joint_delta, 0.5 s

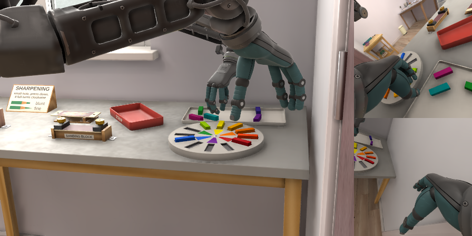R joints -48 31 31 144 49 -65 -9, 300 -353 217, 0 0 -100, 96 29 0, 96, tips 15 -12 123, 21 106 124, 4 106 125, -13 107 122. L joints 44 37 -69 75 92 -87 -116, 428 199 56, 0 0 -100, 82 57 0, 23, tips 15 -27 125, 24 -66 125, 6 -66 126, -10 -40 66. Torso joints 532. Base. Camera -27 -1016 428, 25 92 -30, 96 -27 -4

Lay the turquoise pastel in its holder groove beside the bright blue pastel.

R500500500500499500500500 L499528493470487462382499t500500500i500500500m500500500r500500500 B500500500
